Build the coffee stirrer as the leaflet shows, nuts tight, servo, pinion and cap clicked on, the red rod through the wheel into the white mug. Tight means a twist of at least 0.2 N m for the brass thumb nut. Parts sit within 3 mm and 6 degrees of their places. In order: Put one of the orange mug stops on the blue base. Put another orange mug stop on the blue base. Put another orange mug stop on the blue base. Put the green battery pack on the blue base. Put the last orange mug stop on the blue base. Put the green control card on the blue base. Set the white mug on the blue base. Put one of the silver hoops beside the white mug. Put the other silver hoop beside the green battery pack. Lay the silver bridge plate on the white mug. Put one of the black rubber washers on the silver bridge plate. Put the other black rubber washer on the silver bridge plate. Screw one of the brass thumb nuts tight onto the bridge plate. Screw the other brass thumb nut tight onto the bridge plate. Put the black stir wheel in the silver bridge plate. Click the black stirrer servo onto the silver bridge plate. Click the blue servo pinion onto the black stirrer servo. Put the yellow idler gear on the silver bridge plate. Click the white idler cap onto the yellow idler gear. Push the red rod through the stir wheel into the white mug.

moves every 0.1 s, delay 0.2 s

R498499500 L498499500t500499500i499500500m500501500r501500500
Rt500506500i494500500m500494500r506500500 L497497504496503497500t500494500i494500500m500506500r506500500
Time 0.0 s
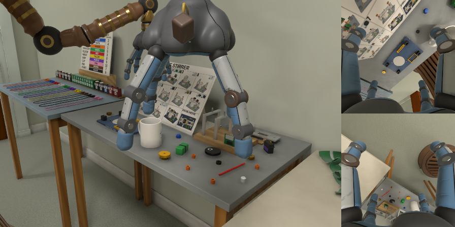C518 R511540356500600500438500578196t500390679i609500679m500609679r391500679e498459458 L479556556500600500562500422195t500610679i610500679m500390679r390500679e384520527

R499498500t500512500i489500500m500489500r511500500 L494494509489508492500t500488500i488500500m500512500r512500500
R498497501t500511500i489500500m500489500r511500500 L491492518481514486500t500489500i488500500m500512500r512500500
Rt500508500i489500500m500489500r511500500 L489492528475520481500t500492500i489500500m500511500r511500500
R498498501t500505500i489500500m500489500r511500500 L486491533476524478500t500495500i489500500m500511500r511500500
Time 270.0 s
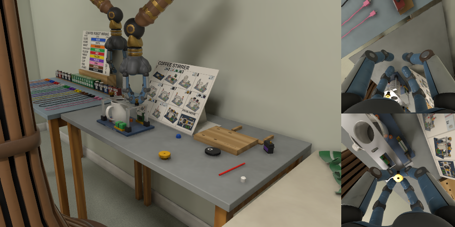C518 R467579535500600500580500440022t500481680i520500680m500522680r479500679e534435508 L429565637500600500549500587036t500528679i528500679m500473679r472500678e348428649

Rt500516492i480501488m499480490r518500489
R500499498500503500500t500516492i480500488m499480489r519500489
R500499498500521500500i479500487m499479488r519500488
R500500498500540500500i479500488
R500499498500548500500t500516491i478500487m499477487r520500488
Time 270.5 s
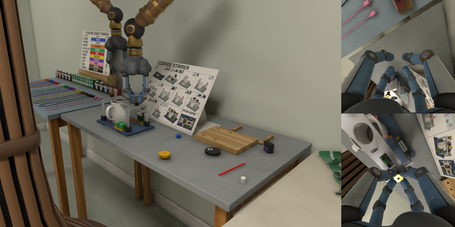C518 R467580535500600500576500435018t500483679i518500679m501520679r481500678e534435508 L429565637500600500549500587036t500528679i528500679m500473679r472500678e348428649

R500499498500550500500
R500500498500550500500
R499500498501549500500
R499499498501549499500
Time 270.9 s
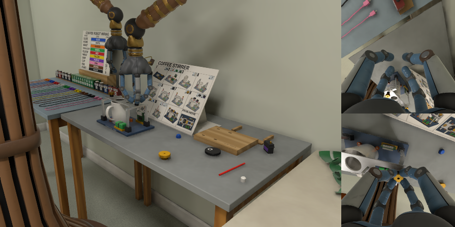C518 R467580535499600499513499401018t500483679i518500679m501520679r481500678e541447495 L429565637500600500549500587036t500528679i528500679m500473679r472500678e348428649

R499499498500550499500
R499500498500550500500
R499500499500549500500
R499500499500549500500
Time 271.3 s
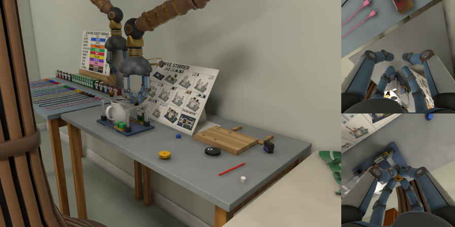C518 R467580535500600500440500420018t500483679i518500678m501520679r481500678e543463481 L429565637500600500549500587036t500528679i528500679m500473679r472500678e348428649

R499500499500549500500
R499500499500549500500
R499500499500549499500
R499500499500549499500
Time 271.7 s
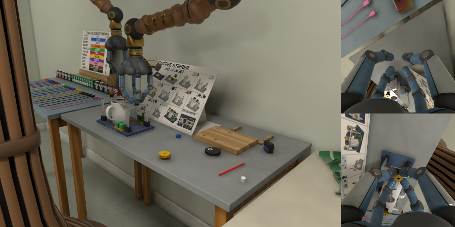C518 R467580535499600500401499484018t500483679i518500678m501520679r481500678e541480468 L429565637500600500549499587036t500528679i528500679m500473679r472500678e348428649

R499500499501549500500
R499500499501550500500
R499499499500550500500
R500499499500549499500
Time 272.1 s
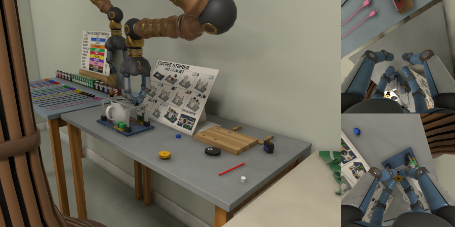C518 R467580535500600500418499557018t500483679i518500678m501520679r481500678e535497456 L429565637500600500549499587036t500528679i528500679m500473679r472500678e348428649

R500500499500549499500
R499500500500549500500
R499499499500549500500
R500499499500549499500
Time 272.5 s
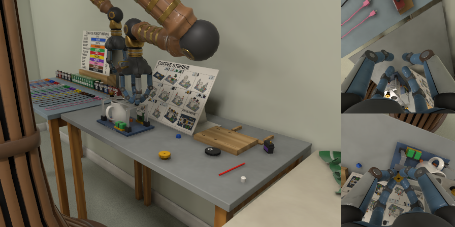C518 R467580535500600500480500598018t500483679i518500678m501520679r481500678e522514447 L429565637500600500549499587036t500528679i528500679m500473679r472500678e348429649

R500500499500549499500
R500500499500549499500
R500500499500546499500
R500500499500528499500
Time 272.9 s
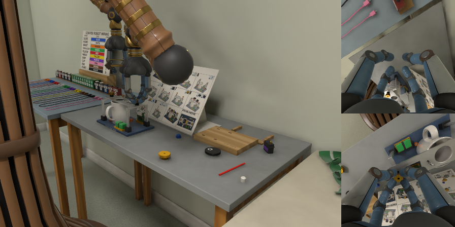C518 R467580535500600500554500584018t500483679i518500679m501520679r481500678e505530440 L429565637500600500549499587036t500528679i528500679m500473679r472500678e348429649

hold
hold
R500499499500500500500
hold
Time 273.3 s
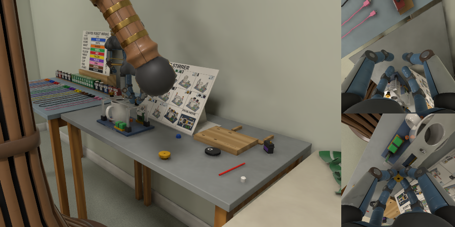C518 R467580535500600500579500561018t500483679i518500678m501520679r481500678e493538438 L429565637500600500549499587036t500528679i528500679m500473679r472500678e348429649

Rt500508495i489501494m499488494r511501494
Rt500499500i499500500m500499500r501500500e506497502
Ri501500500m500501500r499500500
R500499499t500499500i501500500m500502500r499500500
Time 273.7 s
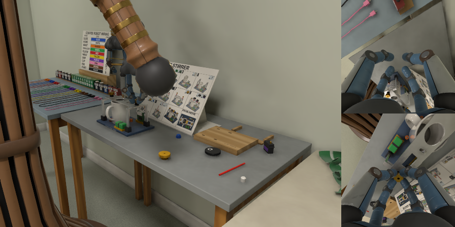C518 R467580535500600500579500561019t500482679i519500679m501521679r480500678e493538438 L429565637500600500549500587036t500528679i528500679m500473679r472500678e348429649

R500499499t500499499i502500499m500502499r498500499
Rt500498499i502500499m500503499r498500499
R500499498500487500500t500492499i506500500m500505500r494500500
R500499498500465500500m499504500
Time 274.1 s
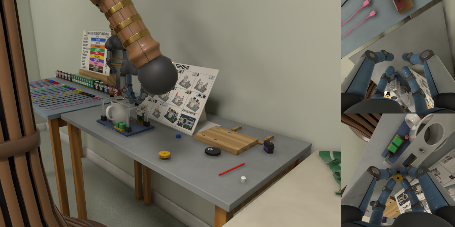C518 R467580535500600500579500561024t500480679i521499679m501523679r478500678e495537439 L429565637500600500549500587036t500528679i528500679m500473679r472500678e348429649

R500500499500451500500t500496500m499502500r497500500
R500500499500447500500i501501500r500500501
R500499499500447501500t500501500
R500499499500447501500
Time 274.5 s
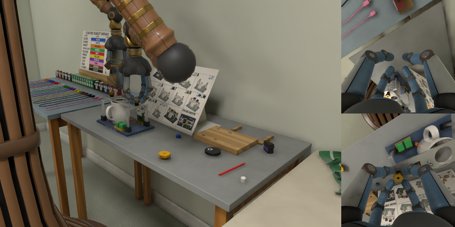C518 R467580535501600499535500594034t500473679i526499679m500527678r473500678e507529441 L429565637500600500549500587036t500528679i528500679m500473679r472500678e348429649

R500499498500446501500
R499499498500446501500
R499499498500447501500
R500499499500447501500
